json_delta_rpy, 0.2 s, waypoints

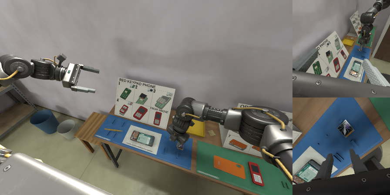R 489 -29 91, 0 0 -100, -50 -87 0, 41. L 498 415 424, 43 -82 -38, -90 -35 -26, 110. Camera 128 26 775, 68 23 -70, 32 -95 0

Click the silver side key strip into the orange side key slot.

{"right": {"position": {"x": -0.3, "y": 2.9, "z": -0.1}, "rotation": {"roll": -0.1, "pitch": -0.5, "yaw": 1.8}}, "left": {"position": {"x": -0.8, "y": 2.1, "z": -2.2}, "rotation": {"roll": 0.5, "pitch": 0.2, "yaw": 1.8}, "grip": 0.64}}
